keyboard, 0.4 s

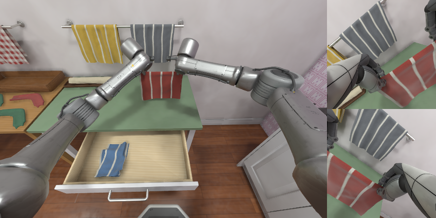R 91 395 693, 0 99 14, 0 -14 99, 0, tips 18 48 133, 25 63 136, 7 62 135, -12 58 132. L -121 396 693, 0 99 13, 0 13 -99, 0, tips 18 -48 132, 25 -62 135, 6 -62 134, -11 -58 131. Base. Head 0 46. Camera 1428, 0 72 69, 100 0 0

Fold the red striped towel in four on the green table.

-
